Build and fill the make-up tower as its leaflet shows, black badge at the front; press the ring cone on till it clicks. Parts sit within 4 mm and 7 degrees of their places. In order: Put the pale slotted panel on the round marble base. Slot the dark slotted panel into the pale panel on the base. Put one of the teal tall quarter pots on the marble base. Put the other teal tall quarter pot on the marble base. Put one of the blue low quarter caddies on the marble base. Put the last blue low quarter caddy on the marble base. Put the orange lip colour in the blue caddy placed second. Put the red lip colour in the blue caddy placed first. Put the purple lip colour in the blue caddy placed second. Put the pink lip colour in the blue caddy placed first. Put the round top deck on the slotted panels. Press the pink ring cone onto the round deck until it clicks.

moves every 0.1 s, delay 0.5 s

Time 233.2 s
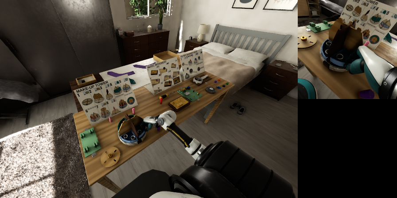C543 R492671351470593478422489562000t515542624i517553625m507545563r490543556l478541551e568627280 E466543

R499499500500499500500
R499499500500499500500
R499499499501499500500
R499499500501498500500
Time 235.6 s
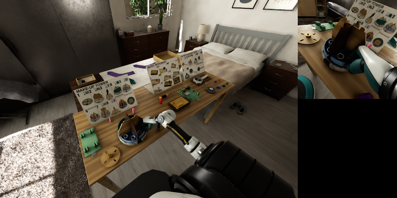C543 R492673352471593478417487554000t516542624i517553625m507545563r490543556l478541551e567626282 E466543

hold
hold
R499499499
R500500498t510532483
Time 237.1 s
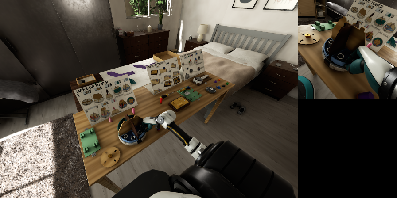C543 R492673351471593478417488555000t515542624i517553625m507545563r490543556l478541551e568626281 E466543

R497499499
R497499498500501500500
R498500498500502500500
R499500498
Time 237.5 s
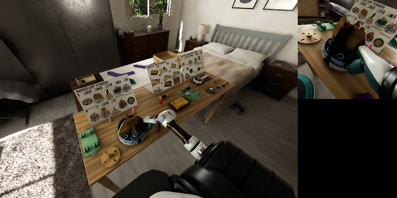C543 R493673352472593477416487553000t516541624i517552625m507545563r490543556l478541551e568626283 E466543

hold
hold
hold
R499500498
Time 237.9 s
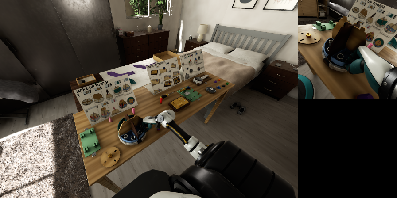C543 R492673352472593478417487554000t515541624i517552625m507545563r490543556l478541551e567626282 E466543

hold
R499501498
R499502499
R499503499
R499502499
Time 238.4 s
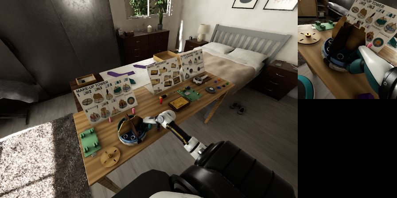C543 R492673351471593478417487554000t515541624i517552625m507545563r490543556l478541551e567627282 E466543

R499501499
R499502499
R499502499
R499498499
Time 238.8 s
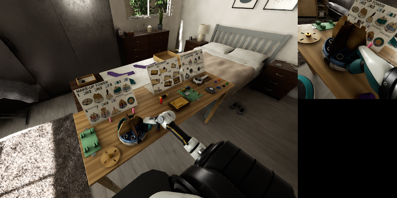C543 R492674351471593478417487554000t515541624i517552625m507545563r490543556l478541551e567627281 E466543

hold
hold
hold
hold
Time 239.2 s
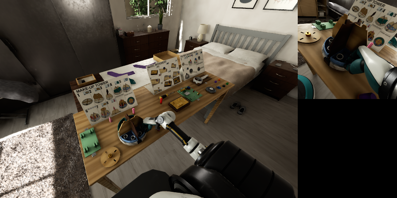C543 R492675352471593478417487554000t515542624i517552625m507545563r490543556l478541551e566627281 E466543

hold
R499499499
R499500499t509525488i505474486
Rt503509497i501491496
Rt500499500i500501500
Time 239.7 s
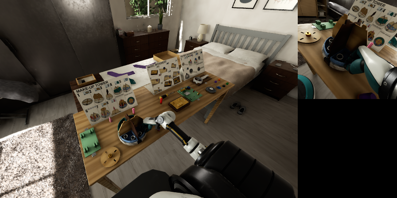C543 R492675351472593478417487554000t515541624i517552625m507545563r490543556l478541551e567627281 E466543

Rt500497500i500503500
Rt501494500i500504500
Rt501491500i499506499m500499505r500498504l500499501
Rt501490501i499507499m500499504l501498505
Rt500493501i499504500m500499508r500498507l500499504
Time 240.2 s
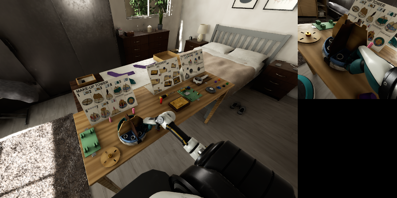C543 R492675351471593478417487554000t515541624i516554625m507545563r490543556l478541551e567627281 E466543

Rt500499501l500499503
Rm500501504l500500502
Rm500500502r500500502
Rm499500502r500500502l501500502
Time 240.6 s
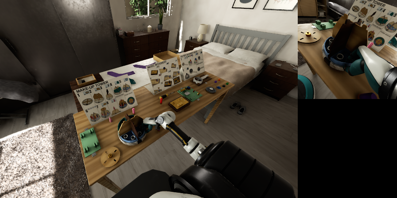C543 R493675351471593478417487554004t515533624i516560625m507544566r490541558l478540553e567627281 E466543

hold
R499497500m500500502r500500502l500500502
R500490500
R501483501499502500500t500494500i500506500m500500501
R506480503499508500500t500486500i500513500
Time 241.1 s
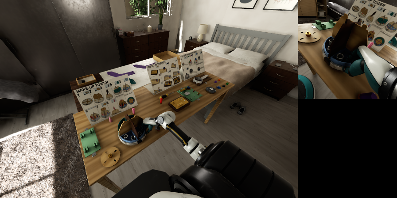C543 R492675351471593478417487554005t515532625i515562625m506543573r490541564l479540557e567627281 E466543

R511480505498514501500l501499501
R516483506498520501500
R519485507498524502500
R521486508497527502500
R521486508497528502500
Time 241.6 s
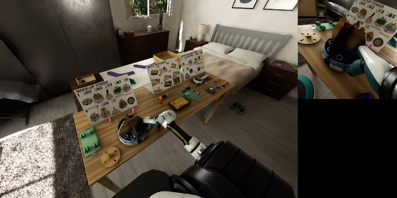C543 R494670352470593478420488558013t515527625i516567625m506543574r490541566l478540559e570625282 E466543

R520486508497528502500
R520486508497528503500
R520486509498529503500
R521488509498529503500
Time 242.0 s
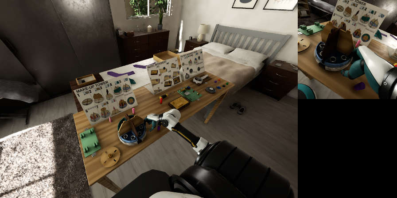C543 R500664355463592485439488578025t515519625i515575625m506543574r490541566l479539560e581619278 E466543

R520490509498529503500
R520492509499529503500
R520494508499529503500
R519496508499529503500
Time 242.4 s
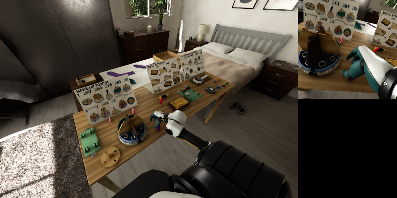C543 R509658359456590497475491596026t515518625i515575625m506543574r490541566l479539560e588615274 E466543

R518498509500529503500
R518499509500530503500
R518500508500529503500
R518500508501529503500
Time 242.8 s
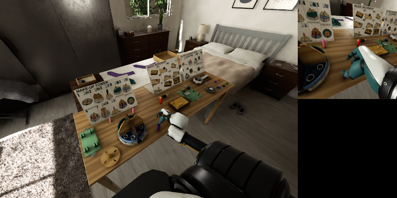C543 R518654363454588514516493598026t515518625i515575625m506543574r490541566l479539560e588615270 E466543

R517500508501527503500
R515500508500525503500
R512500507500522502500
R510500505500519502500
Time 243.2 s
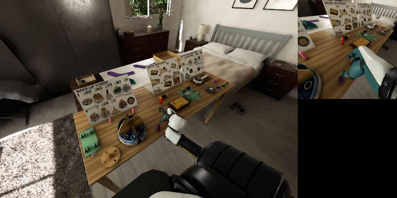C543 R527653368460585534559495580026t515518625i515575625m506543574r490541566l479539560e580623267 E466543

R508500504500515502500
R506499504500512501500
R503499502500507500500
hold
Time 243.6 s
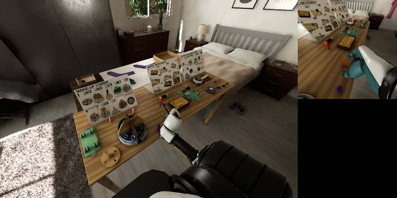C543 R534653371470583547582498557026t515518625i515575625m506543574r490541566l479539560e571628268 E466543

hold
hold
hold
R500510507
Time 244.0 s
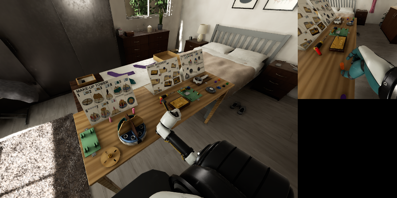C543 R538654373478582552592500539026t515518625i515575625m506543574r490541566l479539560e566630271 E466543

R502522515500501501500
R502527518
R501524516501500500500
R500520511
R501515505
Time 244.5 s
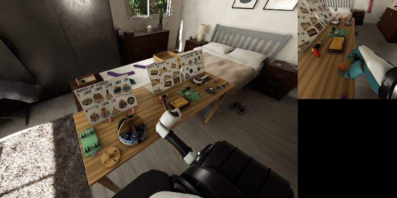C543 R538655374478582552592500539026t515518625i515575625m506543574r490541566l479539560e565630271 E466543

R500510502
R499506500
R499503500
hold
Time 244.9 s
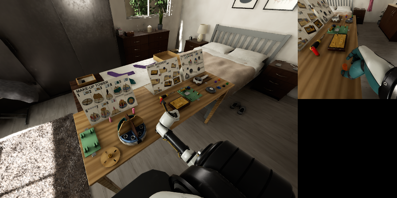C543 R539666381478582553592500538026t515518625i515575625m506543574r490541566l479539560e561631273 E466543

hold
hold
Rt500507500i500496500
hold
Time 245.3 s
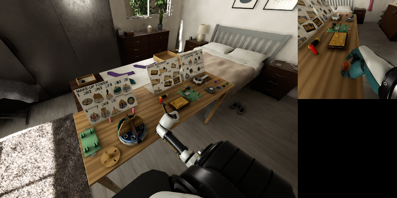C543 R539669382478582553592500538026t515518625i515575625m506543574r490541566l479539560e560632273 E466543

Ri500496500
Rt500505500i500496500
Rt500505500i500496500
Rt500505500i500496500
Rt499505500i499496500
Rt499505500i499496500
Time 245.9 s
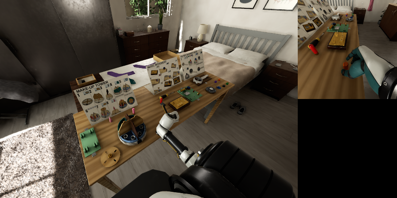C543 R539670382478582553592500538019t515524625i516572625m506543574r490541566l479539560e560632273 E466543

Rt500505500i500495500
Rt500505500i500495500
Rt501506498i501494498
Rt502520492i503481493m500500498r500500498l500501498
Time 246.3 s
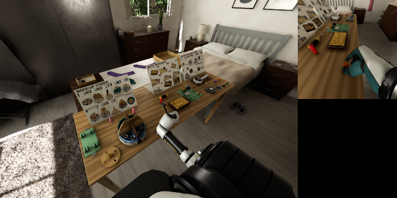C543 R539670382478582553592500538011t515529625i516568625m506543574r490541566l479539560e560632273 E466543

Rt504532485i506470486m500500497r500500497l501500497
Rt504535483i506467484
R499498499m500500497r500500497l501500497
Rm500500497r500500497
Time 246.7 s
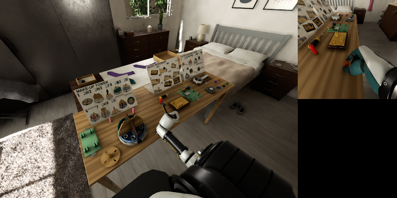C543 R539670382478582553592500538006t515533625i515565626m506543574r490541566l479539560e560632273 E466543

R499495499i506467483m500500497l500500497
R499490500m500500497r499500497l500500498
R499484500
R499479500m500500497r500501497l500501498
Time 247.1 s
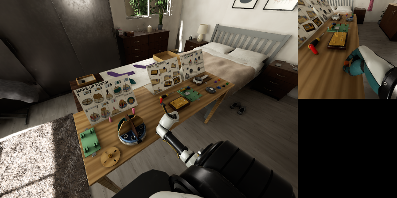C543 R539670382478582553592500538003t515535624i516563625m506544571r491540563l480539557e560632273 E466543

R499482499
Rt505533484i506467484m500500497r500501498
hold
Rm500501498r499501499l500501499
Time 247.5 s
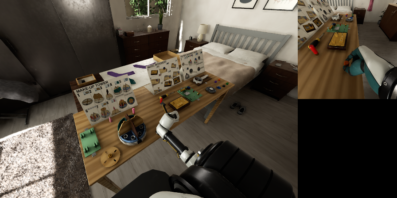C543 R539666382478582553592500538003t514535624i516563625m506544568r490540559l479539554e561631274 E466543

hold
hold
R493492496500494500500m500501499r500501499l500501499
R486486491500487500500
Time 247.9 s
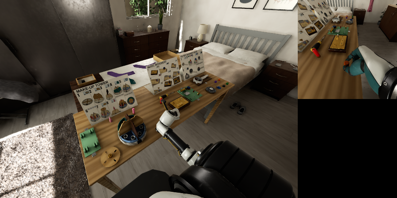C543 R539662381478582553592500538003t514535624i516563625m506544565r490541557l479540552e563631275 E466543

R479480486500480500500
R475477483500475500500
R473475481500472500500
R471476481500472500500
R470480481500472501500
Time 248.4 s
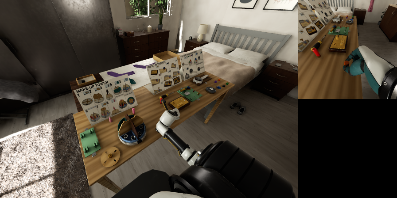C543 R538660380475582552590500543004t514535624i516563625m506545563r490542556l478541551e565630273 E466543

R469484481500472501500
R469489482500472500500
R469492482500472500500
R468497481499471500500t506533484
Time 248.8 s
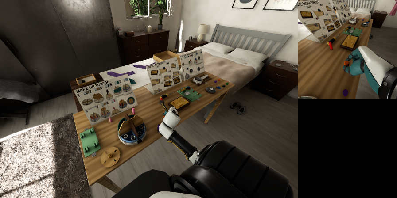C543 R527651373459582540569500572004t514535624i516563625m506545563r490543556l478542551e576625270 E466543

R467502481499471500500
R468504482500473501500
R470506483500475501500
R473507485500478500500
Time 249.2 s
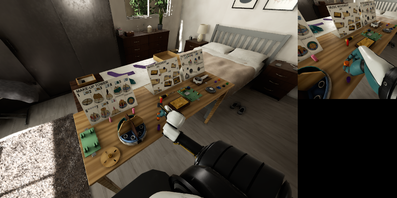C543 R514646365446582521535499593004t514535624i516563625m506545563r490543556l478542551e584619271 E466543

R476506487500481500500
R481504489500484500500
R485502492500487500500
R491501495
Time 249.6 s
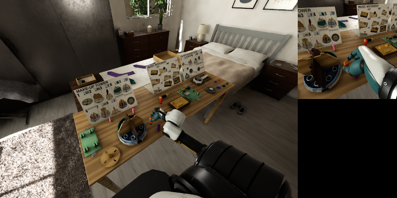C543 R501647356442582498497500600004t515535624i516563625m506545563r490543556l478542551e582620272 E466543

R496500498499498500500
hold
hold
hold
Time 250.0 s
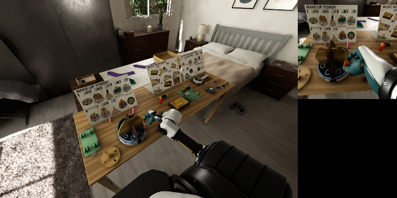C543 R492649350445582483471500596004t515535624i516563625m506545563r490543556l478542551e577623274 E466543

hold
hold
R499500501
hold
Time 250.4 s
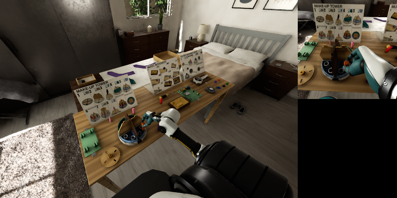C543 R491650349445582481467500594004t515535624i516563625m506545563r490543556l478542551e577624274 E466543

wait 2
R492503497
R486508494
R482511493501500500500
R483511493
R488511495
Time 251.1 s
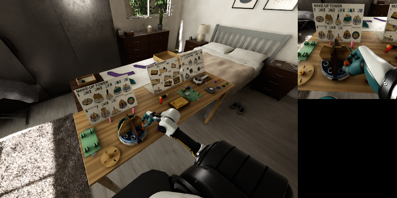C543 R491650350445582481467500594004t515535624i516563625m506545563r490543556l478542551e577624274 E466543

R495509498
R499505499
hold
hold
